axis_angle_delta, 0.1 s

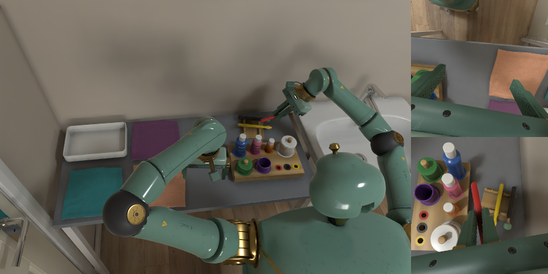R 639 35 165, -3 54 -84, 92 34 19, 11. L 360 313 181, 0 0 -100, 0 100 0, 110. Base. Camera -127 361 996, 61 -5 -79, -1 -100 6

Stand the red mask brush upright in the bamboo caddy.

right position: -0.7 -1.8 1.2; rotation: -0.14 -0.69 0.71 9.2; gripper: 0.8
left position: 0.0 0.0 0.0; rotation: 0.78 -0.63 -0.02 0.1
